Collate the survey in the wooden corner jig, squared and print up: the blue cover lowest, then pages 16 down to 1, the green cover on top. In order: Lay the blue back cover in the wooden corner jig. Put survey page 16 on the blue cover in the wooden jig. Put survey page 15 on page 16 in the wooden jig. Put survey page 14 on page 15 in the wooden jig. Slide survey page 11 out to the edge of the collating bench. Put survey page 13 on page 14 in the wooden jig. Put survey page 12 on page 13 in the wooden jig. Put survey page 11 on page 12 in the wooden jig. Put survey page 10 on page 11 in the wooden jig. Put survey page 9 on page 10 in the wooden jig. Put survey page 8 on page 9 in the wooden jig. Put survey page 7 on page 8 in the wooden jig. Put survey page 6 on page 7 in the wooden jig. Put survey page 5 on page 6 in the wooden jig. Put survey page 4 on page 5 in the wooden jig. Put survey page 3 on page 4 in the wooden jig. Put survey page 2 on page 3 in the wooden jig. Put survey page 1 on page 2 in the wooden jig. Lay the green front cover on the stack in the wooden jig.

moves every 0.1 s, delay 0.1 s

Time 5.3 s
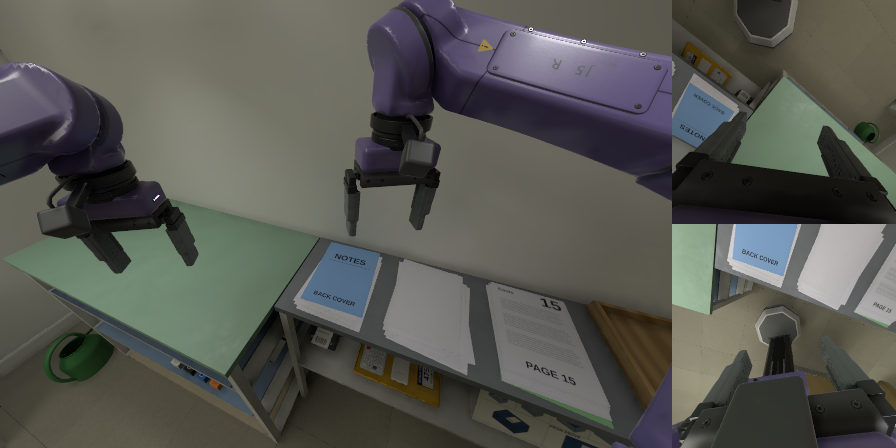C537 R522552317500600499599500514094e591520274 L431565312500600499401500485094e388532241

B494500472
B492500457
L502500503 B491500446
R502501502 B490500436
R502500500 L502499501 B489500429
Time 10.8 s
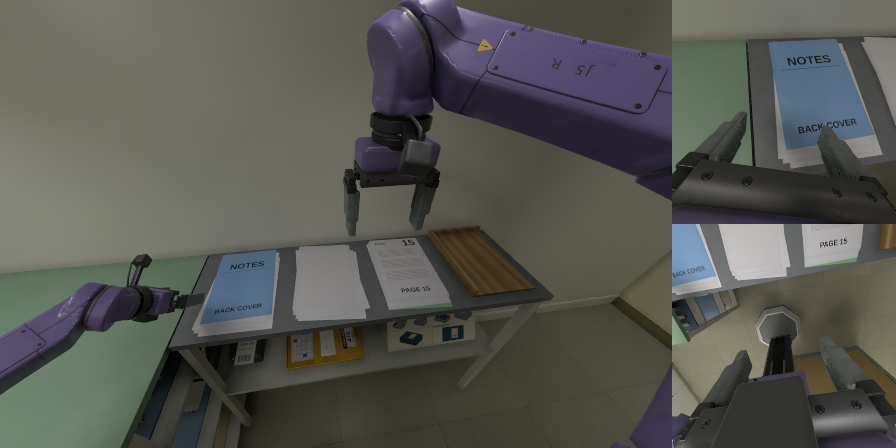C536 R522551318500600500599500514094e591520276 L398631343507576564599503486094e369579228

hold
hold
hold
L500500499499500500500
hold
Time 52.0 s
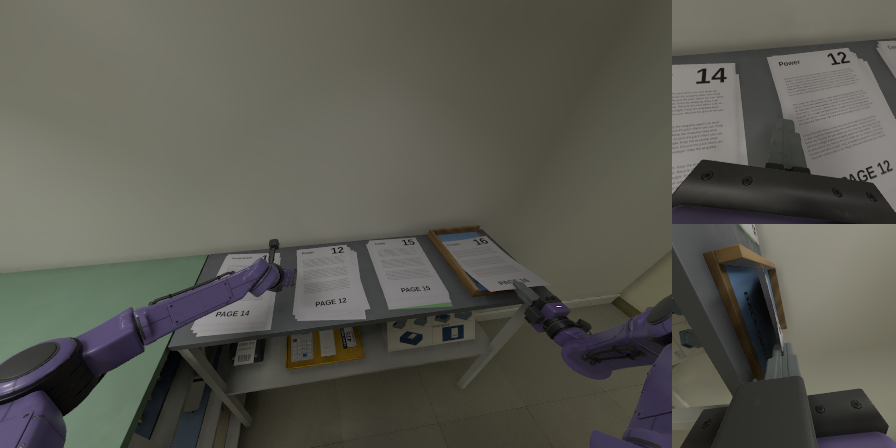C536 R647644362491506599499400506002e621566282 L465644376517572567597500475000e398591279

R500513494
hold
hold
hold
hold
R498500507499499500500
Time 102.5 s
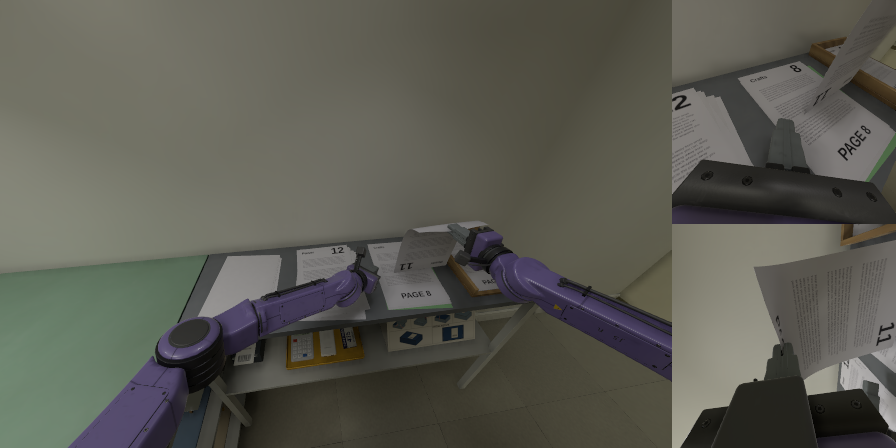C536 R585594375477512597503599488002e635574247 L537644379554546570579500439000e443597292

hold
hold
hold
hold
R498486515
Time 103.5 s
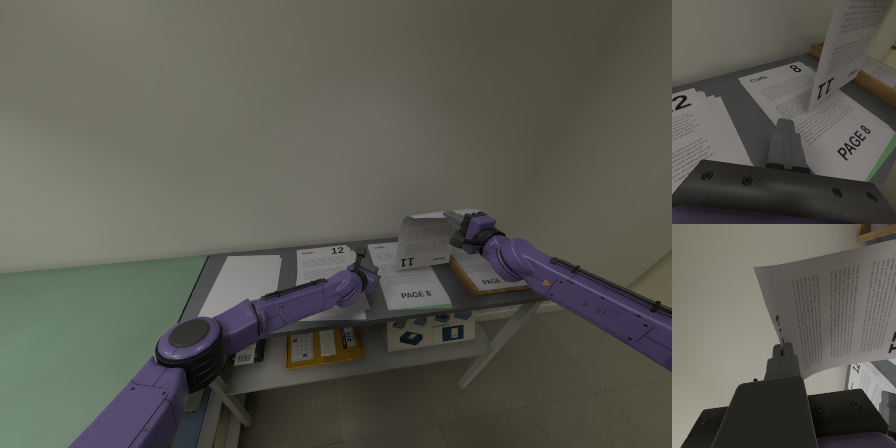C536 R584589385477512597503599488002e634577257 L537644379554546570579500439000e443597292

R505540466
R506542451
R506544446e505484464
R505547447e504485468
R505550450
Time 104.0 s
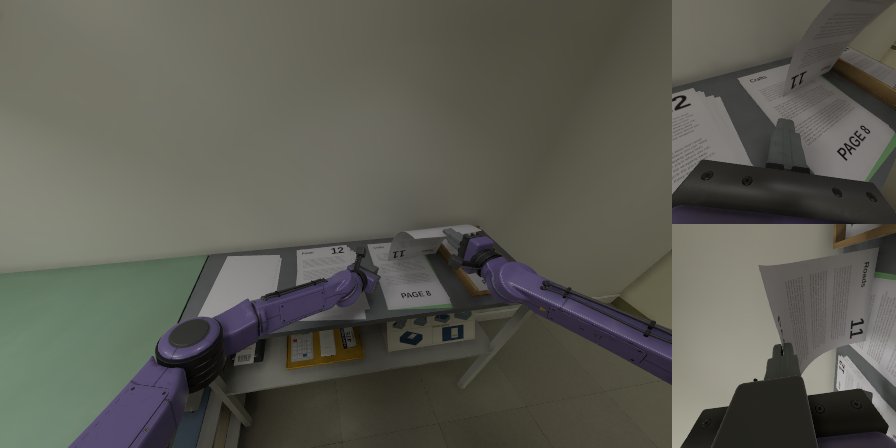C536 R586603376478512597503599488002e635575251 L537644379554546570579500439000e443597292

R505552453
R505555455
R505557458
R504559461
R504561464
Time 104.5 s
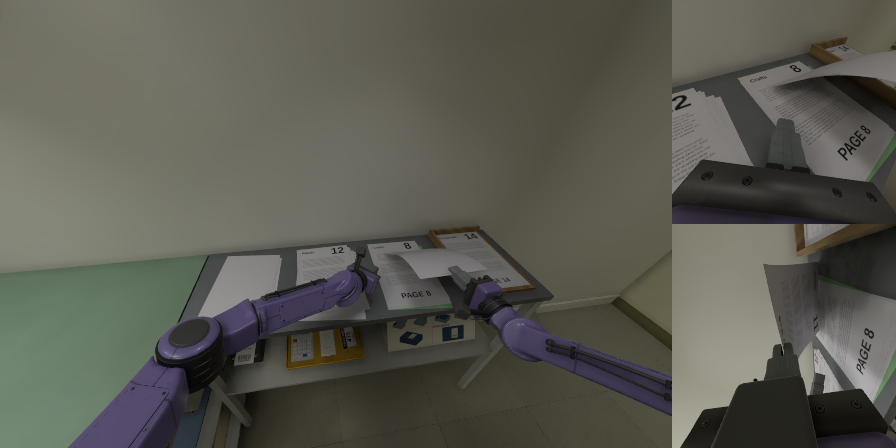C536 R588623358478512597503599488002e635572242 L537644379554546570579500439000e443597292

R503563468
R503563472
R502558479
R501549487
R500536493
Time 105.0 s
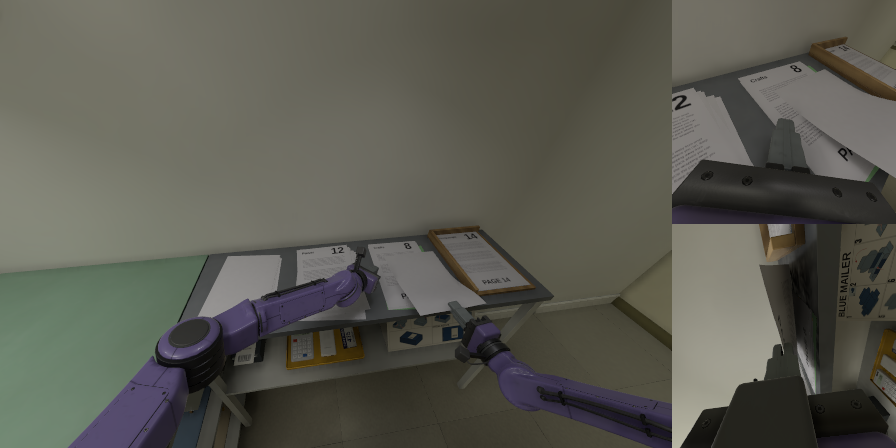C536 R589647346477512597503599488002e635578248 L537644379554546570579500439000e443597292

R500523497500500500514
R500513498
hold
hold
hold
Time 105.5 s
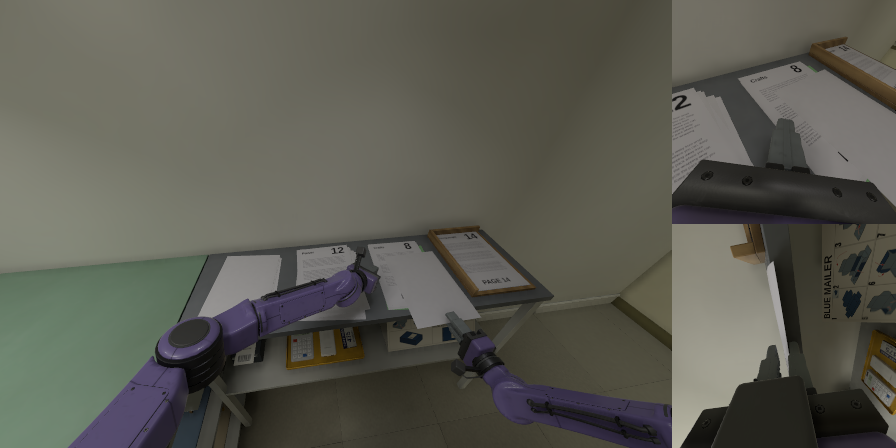C536 R590657344477512597503599489016e634583253 L537644379554546570579500439000e443597292

R500500497
R501500493
R501500490
R502500489
R501500488
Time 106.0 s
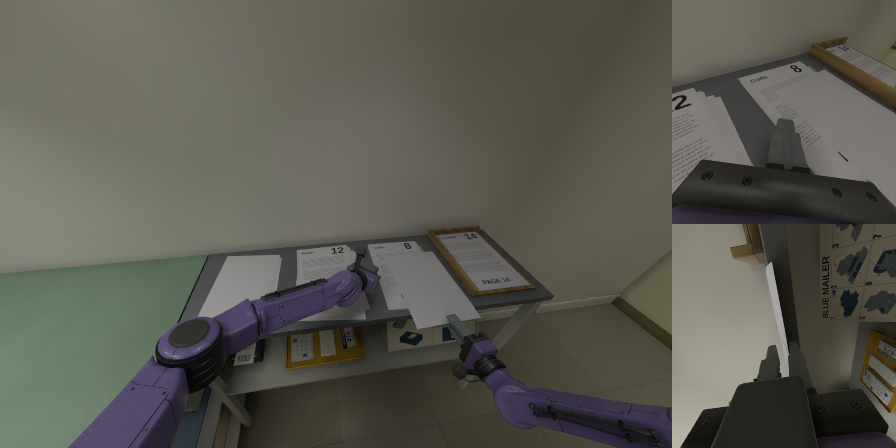C536 R590657342477512597503599488016e634582252 L537644379554546570579500439000e443597292

R501500488
R501499487
R502499487
R502499490
hold
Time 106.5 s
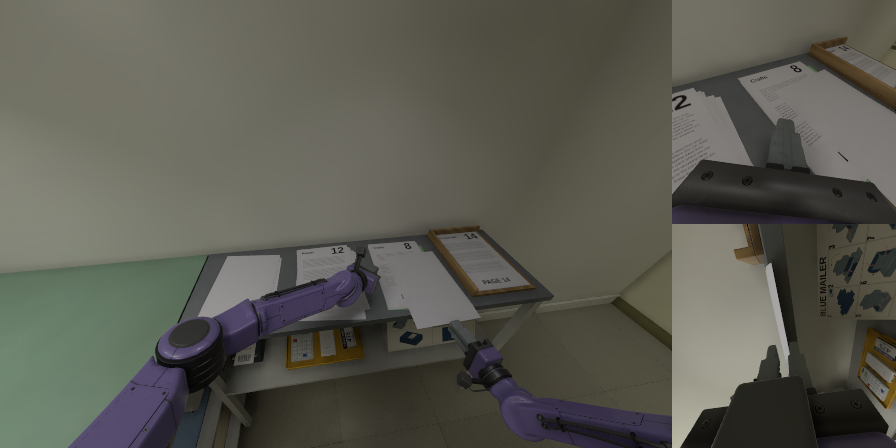C536 R591657337477512597503599488016e635581250 L537644379554546570579500439000e443597292

hold
hold
hold
R487499487500501500500 L479498492498497500500
R473498477500502499504 L457496484497494501500
R454498475 L438495477496491501500
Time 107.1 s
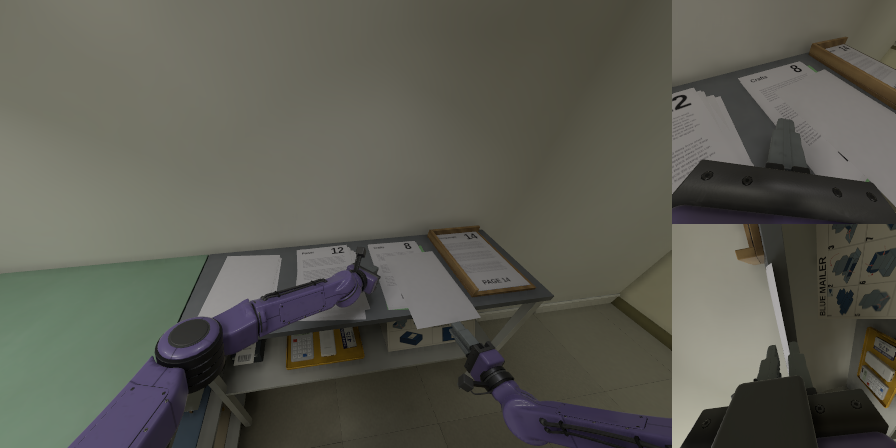C536 R590657336477512597503599488016e635580249 L537644379553547570580500440000e442597292

R441497481500503498506 L430494474495490502500
R434498489501504498500 L428494473495490502500e434493485
R432499494500504498505e486536535 L429495474494490502500
R431500496499503498500 L429496474494490502500
R429500496497501498506 L428495474494490502500
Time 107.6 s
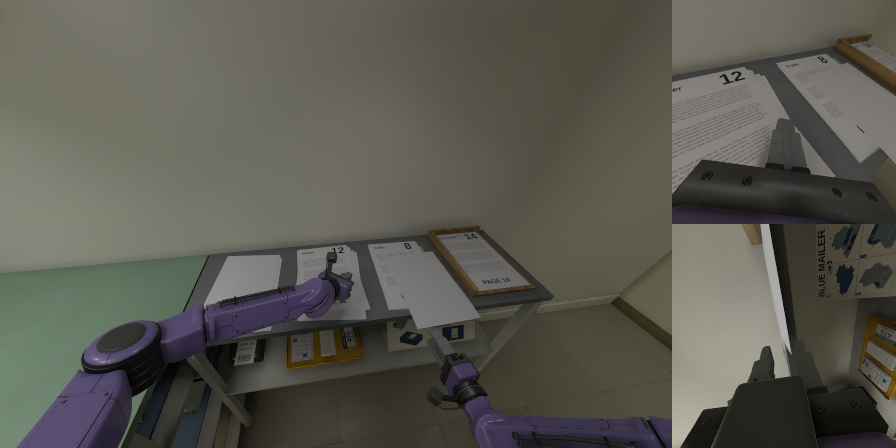C536 R569656329481512598504599489031e633588257 L512642370543552574586499450000e417595288

R427500496495499498500 L427496474494491503500
R427501497493497498506 L427497474494491503500
R426502498491494498500 L427498475493492504500
R426503498489491498506e470528532 L427499476493492504500
R428503498486488497500e471521530 L427500476493493505500
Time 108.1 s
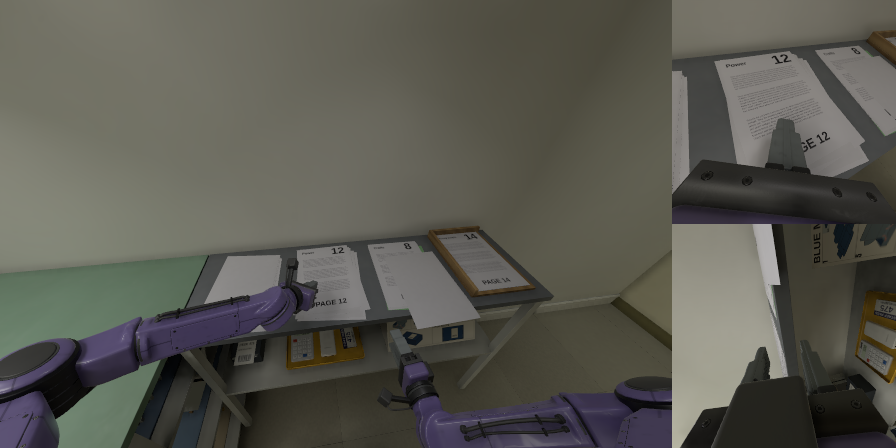C536 R541657328481518596507598483043e623602271 L484640360533559574592498461000e396589277

R429503498484486496506e471516529 L427501476493493505500
R430503498483486496500 L426502477493493504500
R429504497484486496506 L426503478492493504500
R429505496485488496500 L426505478492493503500
R428505495487490496506e448514533 L426505479491493503500
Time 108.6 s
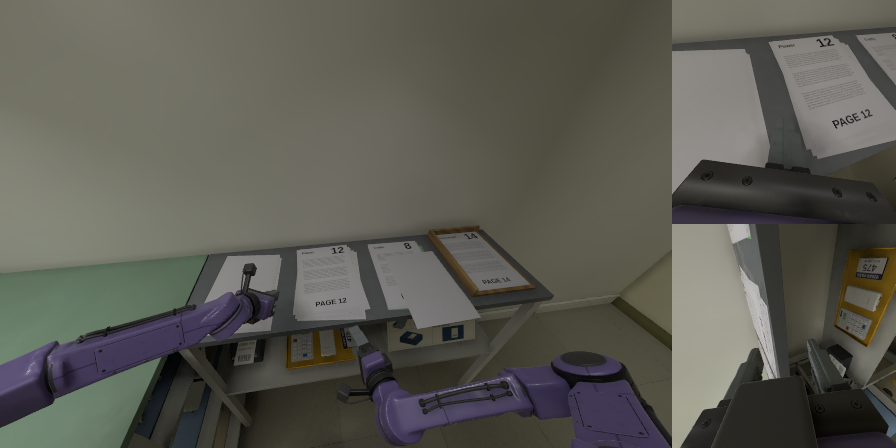C536 R514658328467538587516593466061e611609284 L456640351522567571595501470000e380583261

R428504494490494497500e441518530 L426507479491493502500
R429504492493498498506e434520525 L426508480491493502500
R430504491496502499500e428522519 L426510480491493502500
R430504490498505500507e422521513 L426510481491493502500
R431505490500508501500e418520505 L427513481491493501500
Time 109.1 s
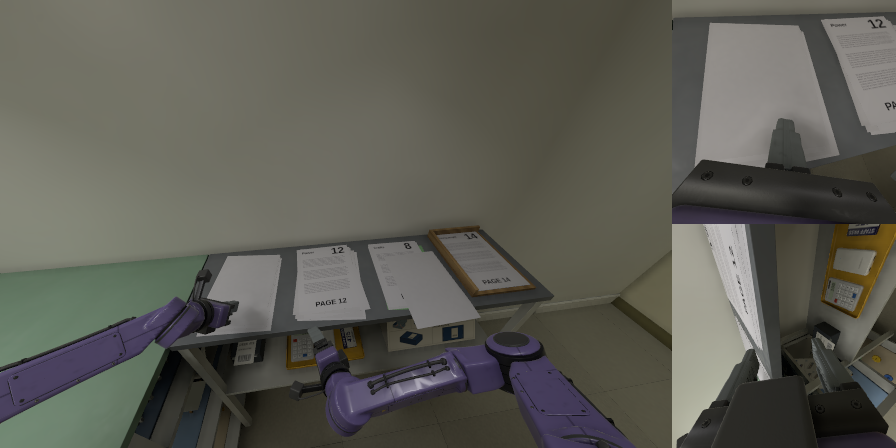C536 R486660326463549579522587456073e588616295 L427643343514575565598501478000e371579243

R431505491502510501506e416518498 L430515483492493501500
R432505496503511502500e416514491 L447518488493494500500
R434505504504510502505e420510486 L465519494
R441505520503508502500e433505484 L483515498
R451506534502506501500e447500486
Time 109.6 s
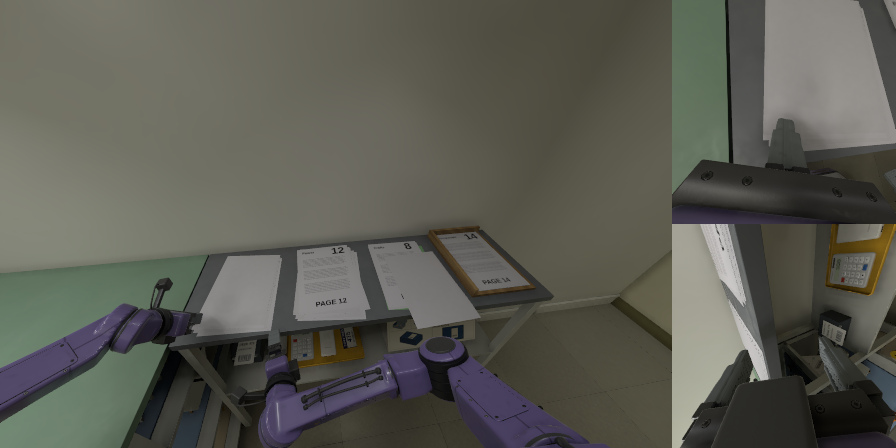C536 R459663324473548584515588455091e556623295 L403649338508581558599500487000e369579232

R465505538e464498489
R478504534
R488503522
R495502512
R500501506
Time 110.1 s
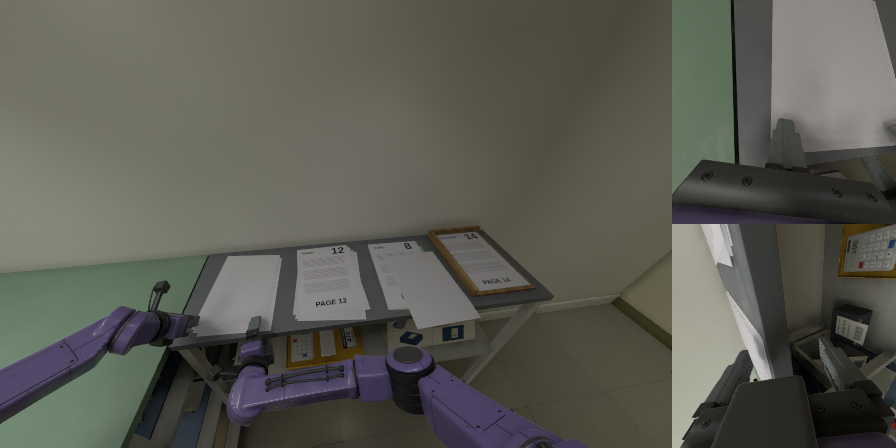C536 R445664336477546586512589456091e540622291 L401651338508582557599500487000e369579232

hold
hold
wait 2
R500500500
R500502500 L501503500
R500506500 L502508500
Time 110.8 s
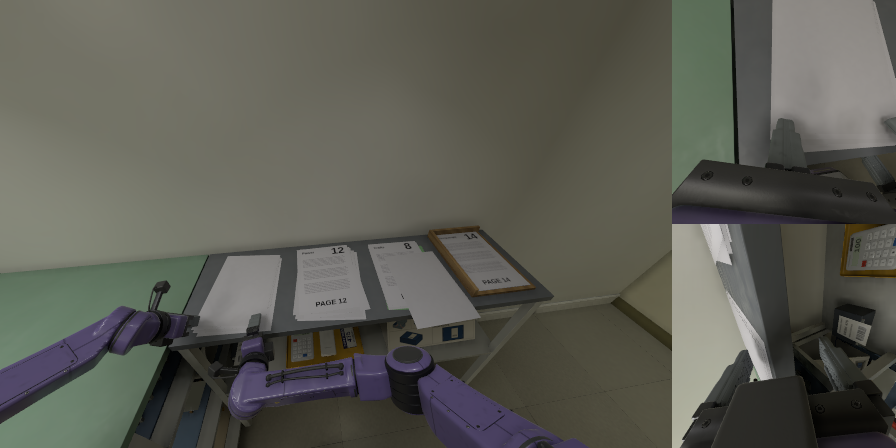C536 R445665337477546586512589456091e540622291 L401651338508582557599500487000e369579232

R500509500 L502513500
R500511500 L501517500
R500508500 L500516500
hold
R507502501 L500508499
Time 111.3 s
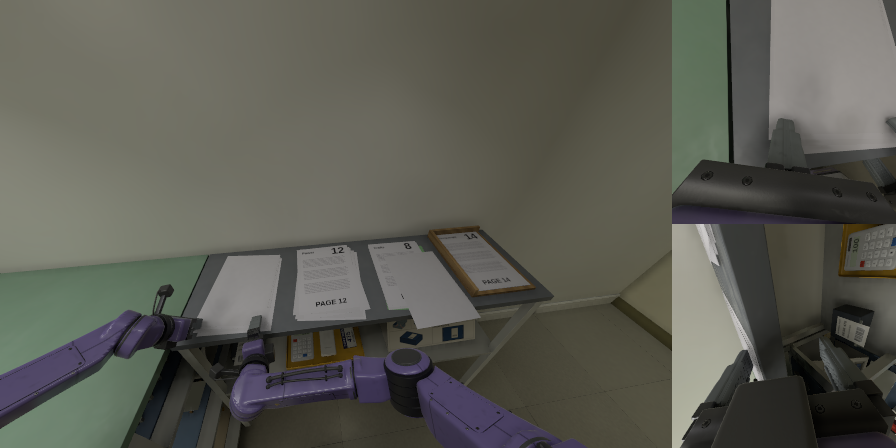C536 R445667338477546586512589456091e539623290 L402655338508582557599500487000e369580234

R520502504
R533502507
R544502509e544503512
R539502509
hold
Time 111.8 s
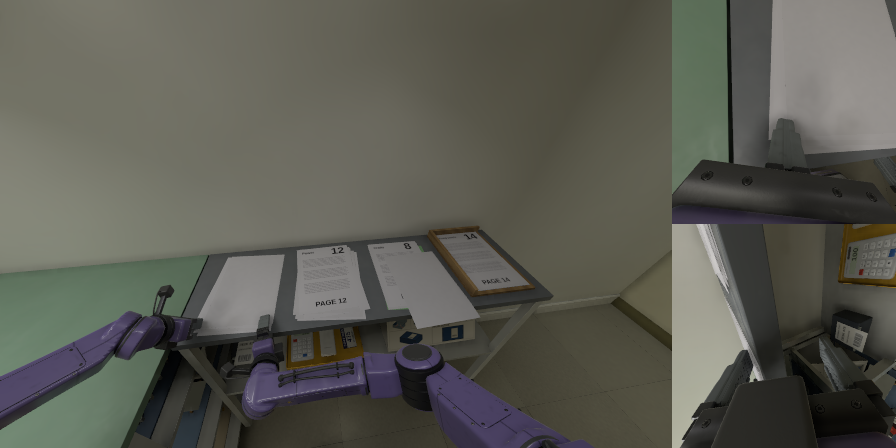C536 R452667339476545586512589456091e547623294 L402655339508581558599500487000e369580234

R511500504 L500503499
R502496502 L500494499
R495494501 L499489510
R485494500 L498487528
R477496499 L497489545
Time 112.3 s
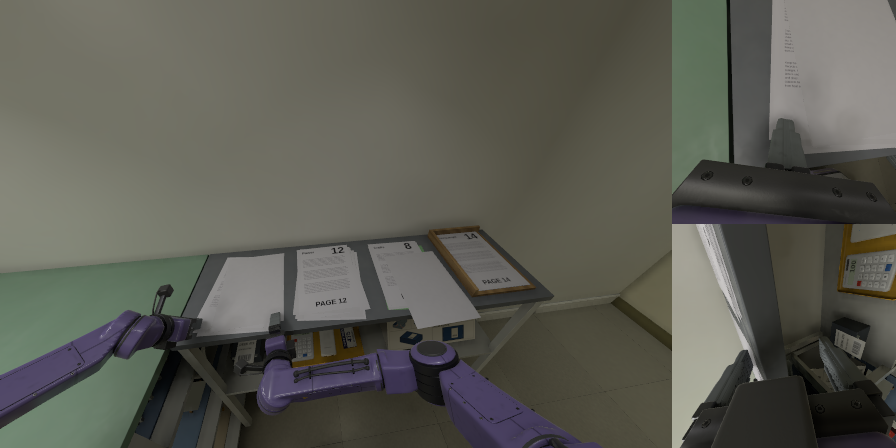C536 R458667340477546586512589456091e553623294 L402654338508582557599500487000e370580233

R470498499 L497494556e513501547
R468500499 L496497561e517505550
R467500499 L496500563
R467500498 L497501556
R467500498 L498502545
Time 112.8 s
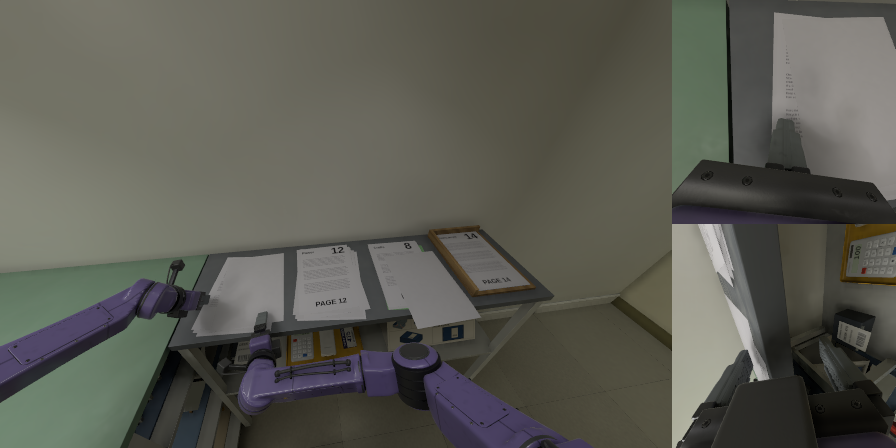C536 R448666340477546586512589456091e542622292 L400652358508582556599500487000e375580250

R473500498 L499503530
R482502498 L499505517
R491504499 L499509508
R497506499e497504494 L499513503
R499506500 L500513501
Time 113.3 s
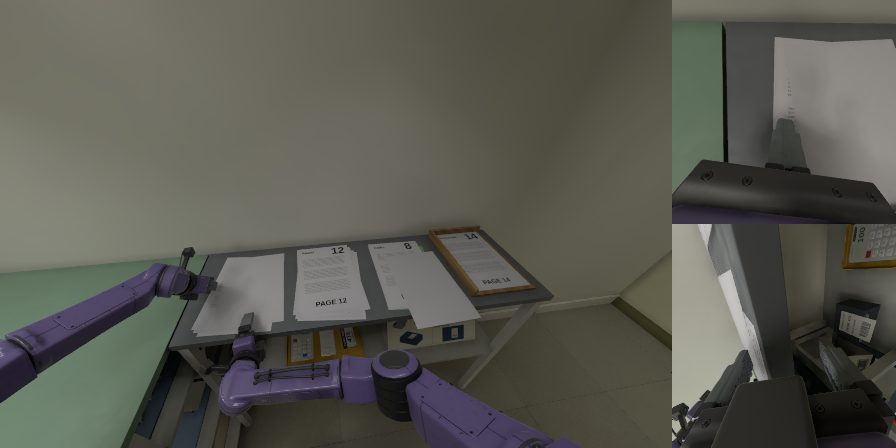C536 R438667339477546586512589456091e532621288 L400654371508582557599499487000e380583261

R501504500 L500510500
R503502497
R507502490
R511503483
R515503476
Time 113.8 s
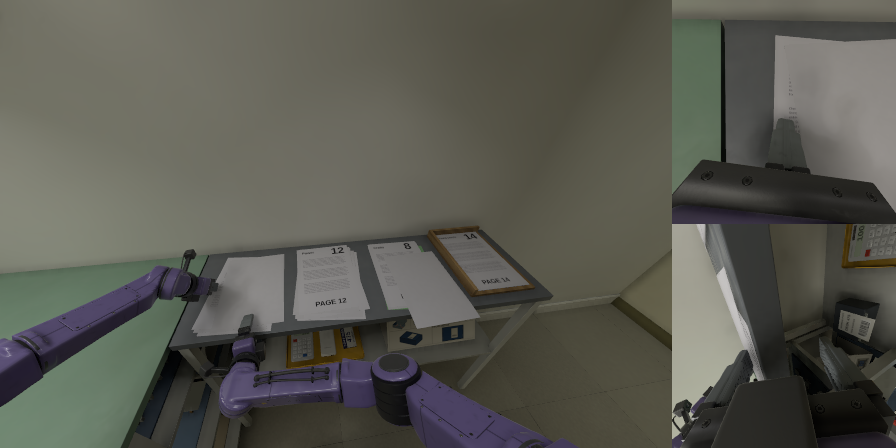C536 R438667339477545586512589456091e532622288 L399655372508581558599500487000e380584262

R517504472
R518504471e518507502
R517504474
R513504479
R509503487
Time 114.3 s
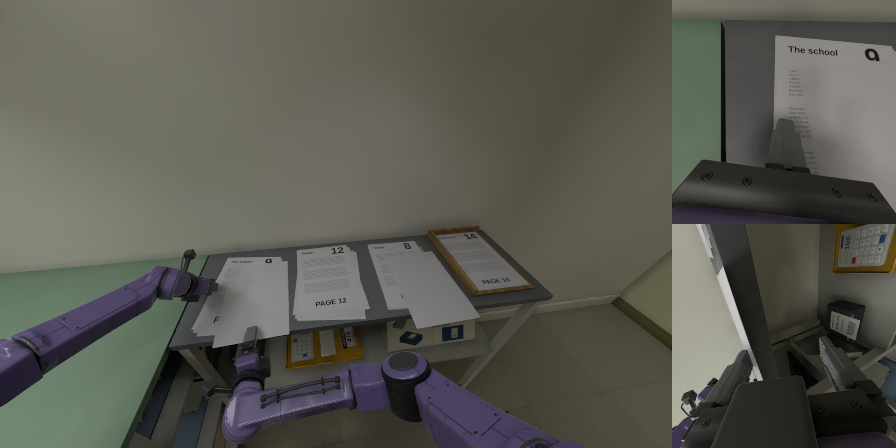C536 R444668329476545586512589457092e538624290 L399655372508581558599500487000e380584262

R504503494
R501498500503501501500 L500503500
R499489503509502502500 L500494500
R498480505515503504494 L496486498
R498474505518503505500 L490478495
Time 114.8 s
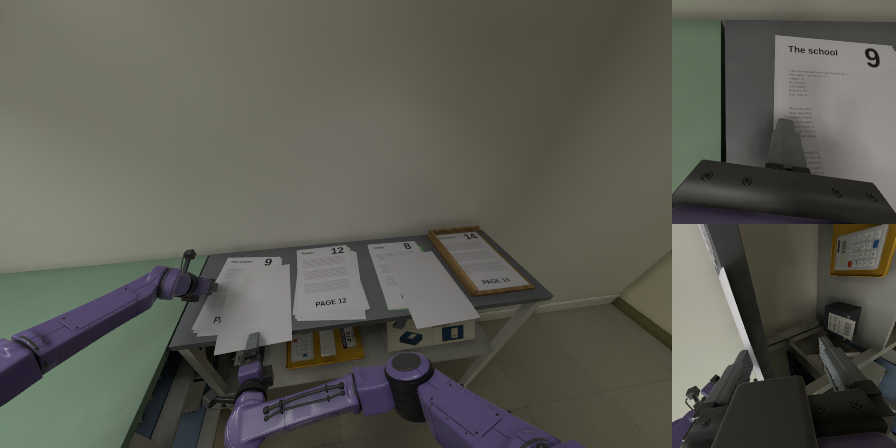C536 R446667325477542587511591459091e540625289 L399655371508582557599500487000e380583262

R498474504520503505465 L484474492
R498477504521504505500e487497496 L480474490
R498484504518503504500 L482479492
R498490503512502503500 L487487495
hold
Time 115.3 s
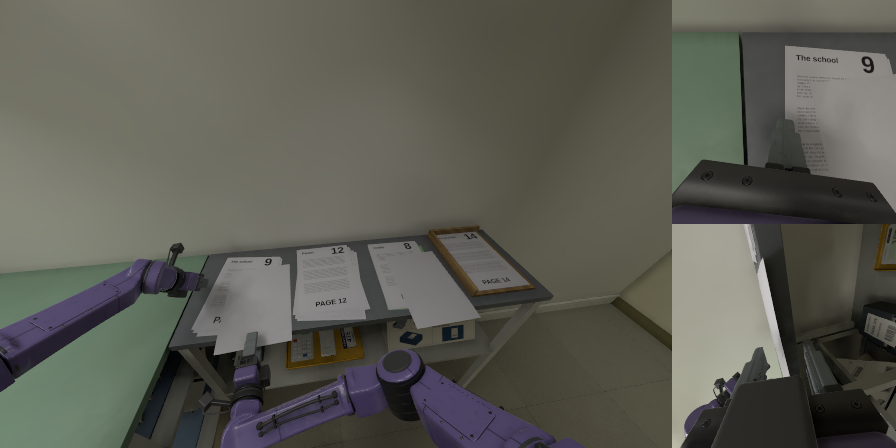C536 R445658327479518596504598483050e535623289 L394647369507582557599500487000e377580257

hold
R501499500501500500460
R501500500500500500460
R500500500500500500461
hold
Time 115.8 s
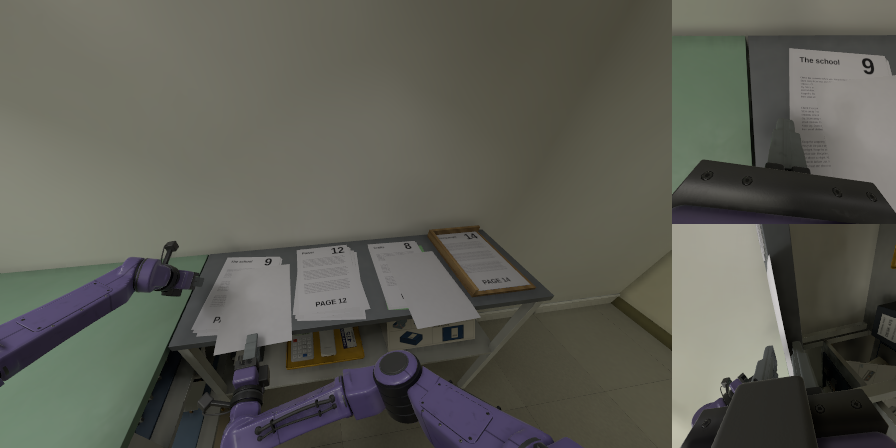C536 R445657327479512597503599488011e534622288 L393645368508582557599500487000e377579256

R500500500
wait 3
R500478503
R501456506501501500500
R501437512e507478521
R502431517502502500500e507476521
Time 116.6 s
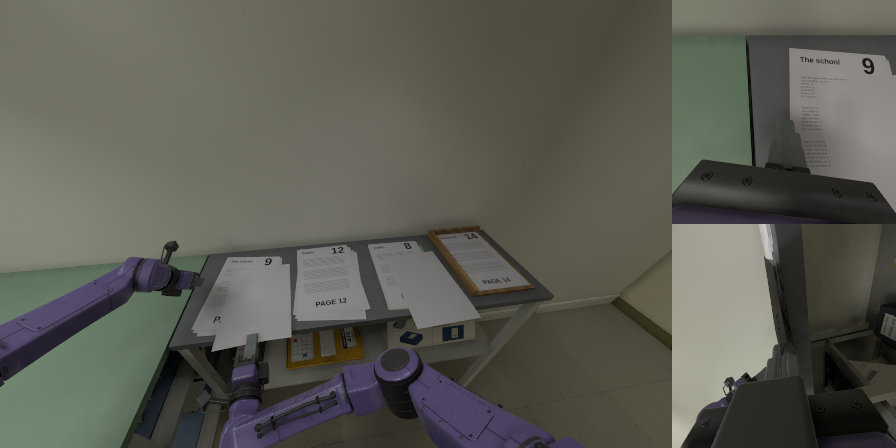C536 R445652328479512597503599488002e535620291 L393645368508582557599500487000e377579256

R503429522501503500500e506475520
R504429524501504500500e504473520
R505429524499504500500e503472518
R506429524497505500500e502471517
R507429523495505500500e500469515
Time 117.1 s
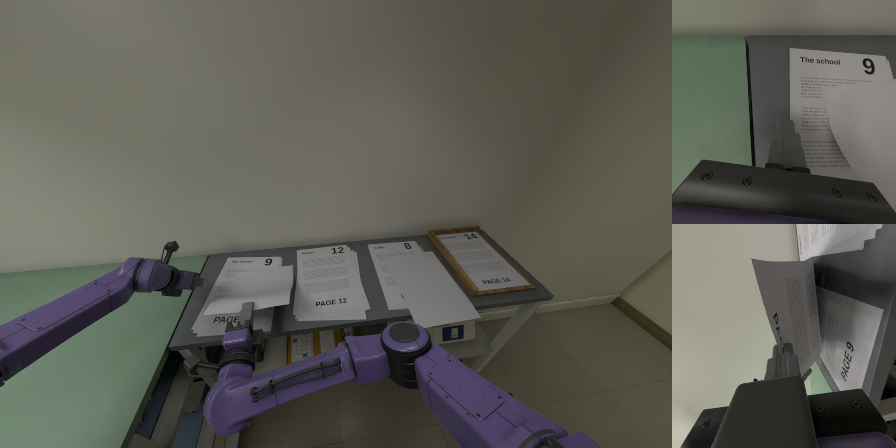C536 R446625336483512598502599489002e538611299 L393645368508582557599500487000e377579256

R509430521493506499500e497466514
R510431520491506497500e495464512
R511431518490507494500e491459510
R512432515488508486500
R513434510487507477500
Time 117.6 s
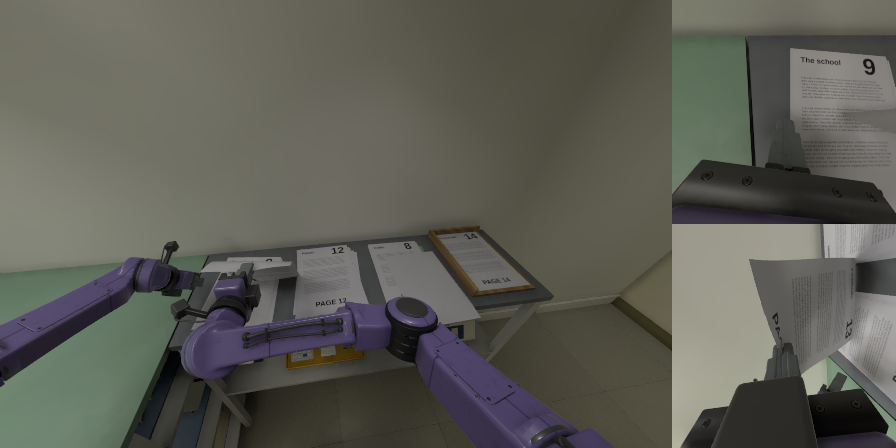C536 R450598345491521597504598479002e537598304 L393645368508582557599500487000e377579256

R519446505487505468500
R527460502487501461500
R537473503488498457500
R546482505489496456500e524451506
R552488507489494455500
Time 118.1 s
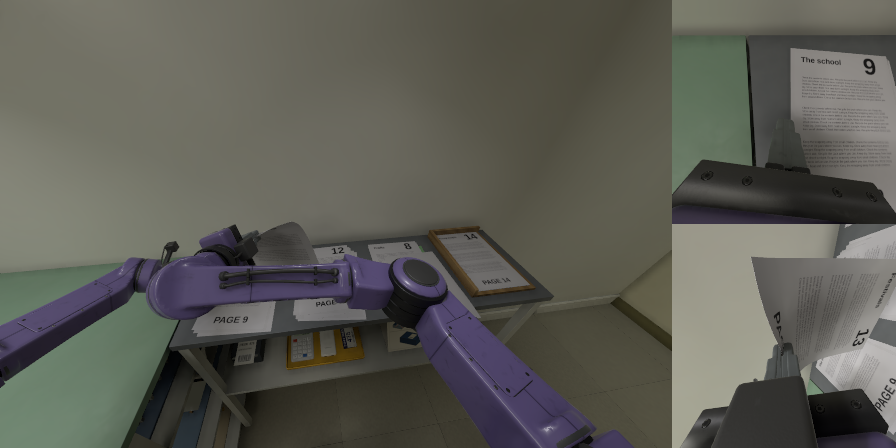C536 R458579348509536593540584464002e535574307 L393645368508582557599500487000e377579256

R556492509488493456500
R558495510487493456500
R559497510486492456500
R561497511486492456500e542470499
R561498511485491457500e543471496
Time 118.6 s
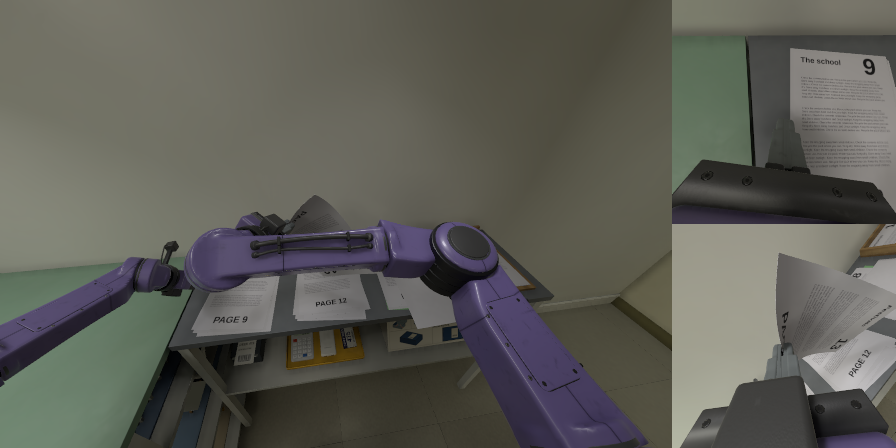C536 R478575351523541588582540460002e549558308 L393645368508582557599500487000e377579256

R563499512484491457500e543469492
R563500512482491458500e543464486
R564500512481490458500e541462481
R564500511480490459500e539462477
R565500512479490460500e538464475
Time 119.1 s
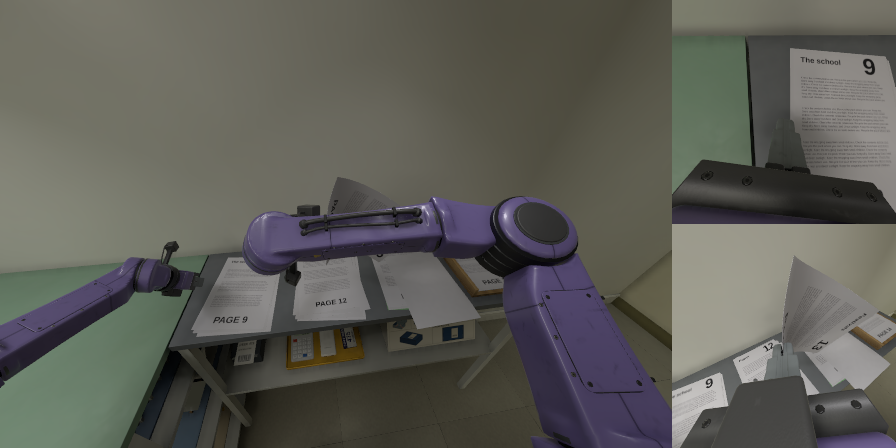C536 R502574355536542583593480470002e566545305 L393645368508582557599500487000e377579256

R566500513479490460500e534465472
R567501514479490461500e531466469
R568501515479490461500e526466466
R570502516479491461500e521467464
R571502518480491461500e512466462
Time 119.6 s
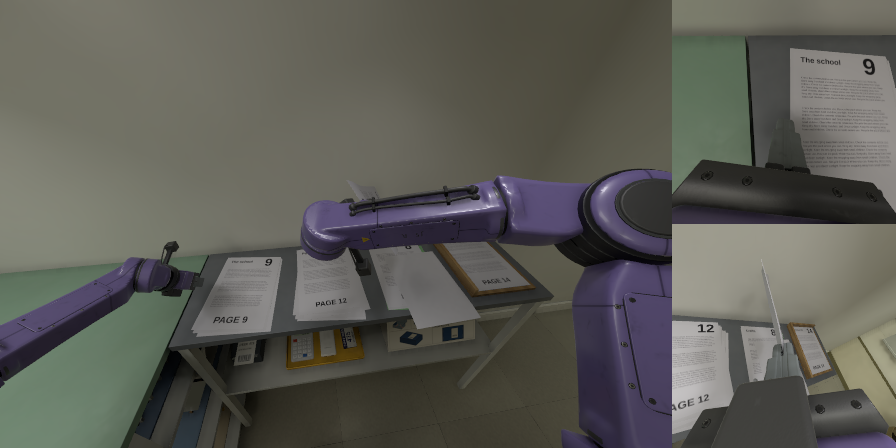C536 R527574360547541578570429495002e579532294 L393645368508582557599500487000e377579256

R571504520482491462500e497463459
R571505522485492463500e483462459
R571506525492494466500e481473471
R569507529500495469500e480484485
R566510534510494475500e482497501
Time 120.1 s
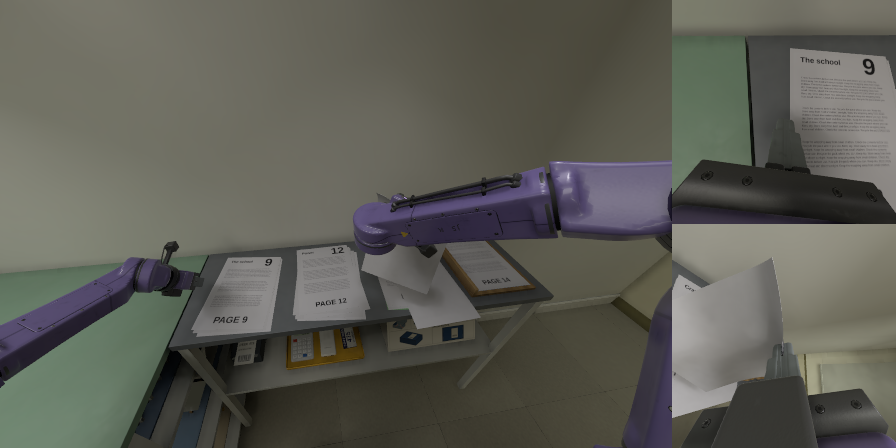C536 R555576369557532576526405520002e579518280 L393645368508582557599500487000e377579256

R563512538518492480500
R561513538521489486500
R559512537520486489500
R559510536517483492500e525522519
R560508534514481494500e536524515
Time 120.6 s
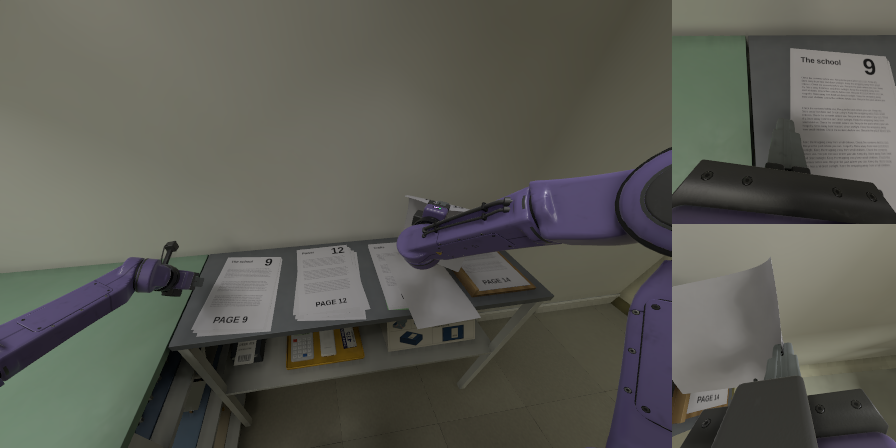C536 R580580382555501584499400502002e576520283 L393645368508582557599500487000e377579256

R561508533511480496500e544526510
R562508531509479498500e548527505
R562507530507478499500e550530501
R562505529505478499500e549533499
R562505529504478499500e546537499
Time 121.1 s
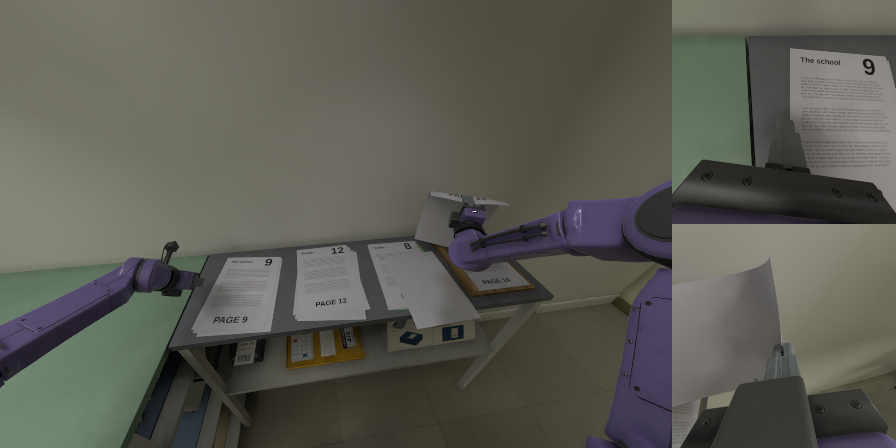C536 R604583395532485593495401485002e592530287 L393645368508582557599500487000e377579256

R563505529503478499500
R564505529502479499500
R563507527501480499500
R558516517498484499500
R549527504495487500500
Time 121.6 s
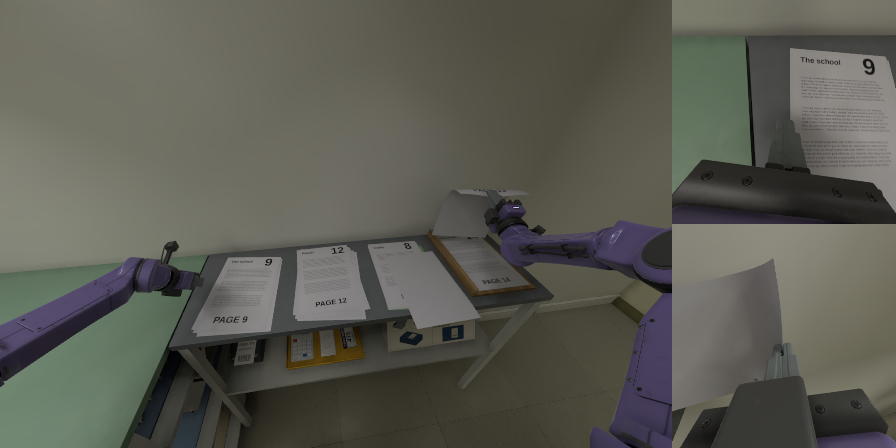C536 R629584407505479598499402479002e606545288 L392645368507582557599500487000e377579256

R534537483493491500500
R521542464492494500500
R513544449492496500500e521495477
R509544443492497500500
R507547442492497499500
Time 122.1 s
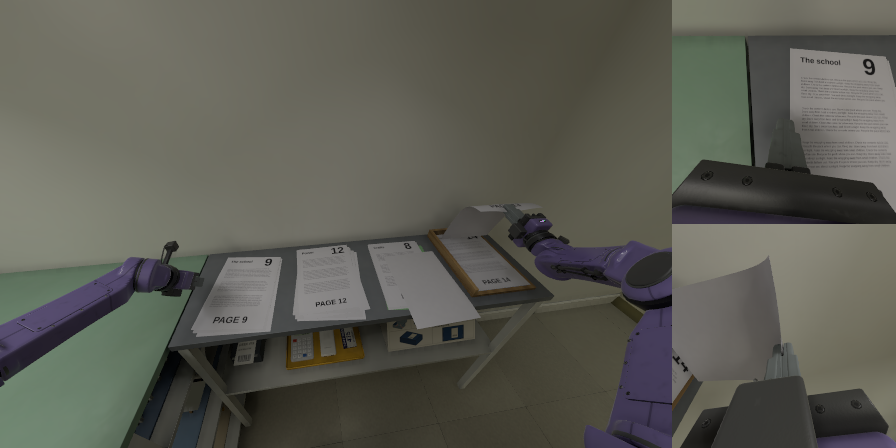C536 R643597401493488599500401488002e612554288 L392645368508582557599500487000e377579256

R506552445492497499500
R505556449492498499500
R504560453492498500500e515515488
R504563457492499500500
R504566461493499500500
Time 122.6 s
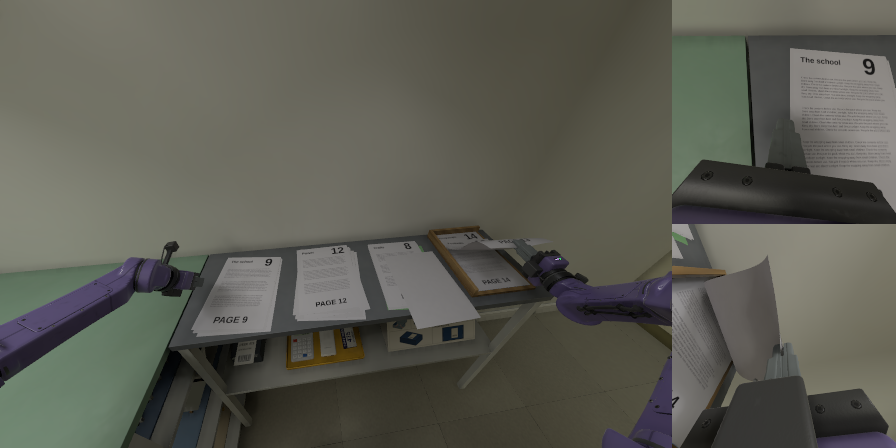C536 R646617380491498600500400498002e619554280 L393645368508582557599500487000e377579256

R504568465494499499500
R504568469495499499500
R503557476
R503543482
R502526489
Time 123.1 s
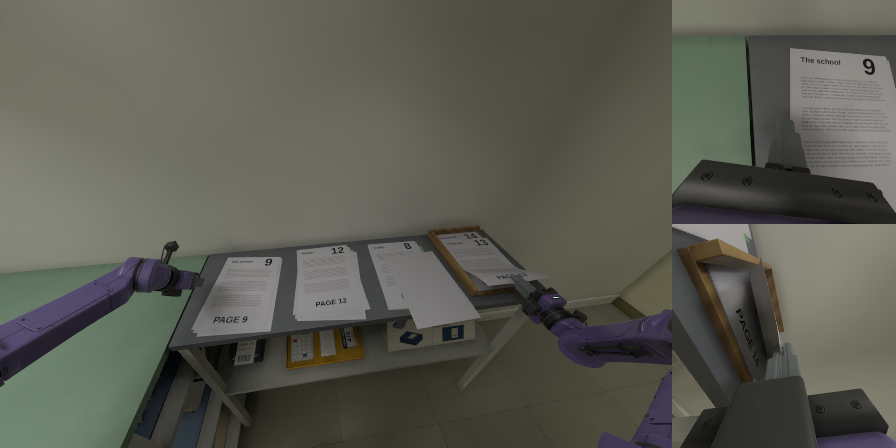C536 R647642367490506599499400506002e624568278 L392645368507582557599500487000e377579256

hold
hold
hold
hold
hold
R497500507
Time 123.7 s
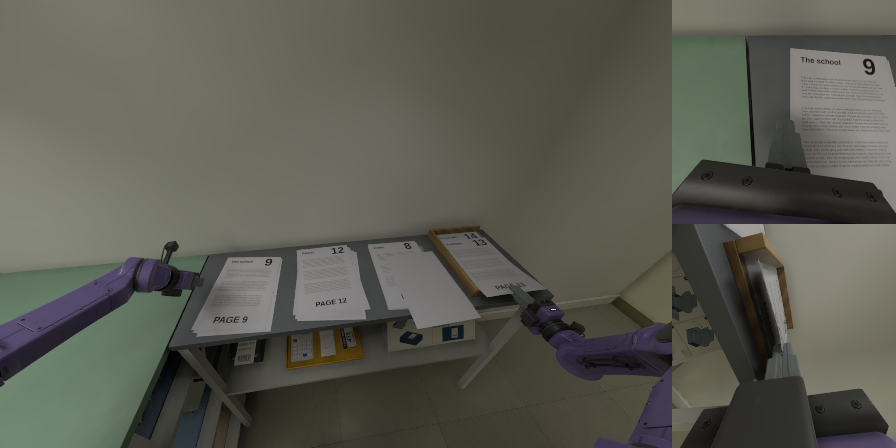C536 R648649364490507599499400506002e625573278 L393645368507582557599500487000e377579256

R494501515e497504505
R491501522
R490501524499499500500
R490500521
R491500516
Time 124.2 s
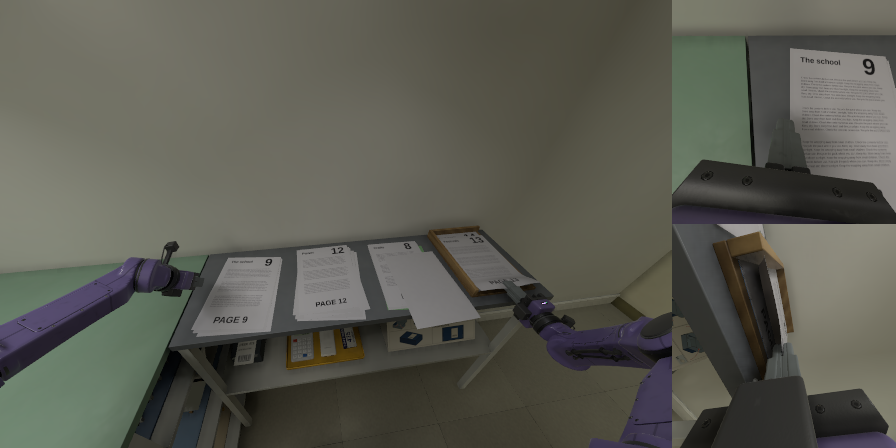C536 R645649370489507599499400507002e623574280 L393645368507582557599500487000e377579256

R494500511
R496500508
R499500505
R501500503500500500511
hold
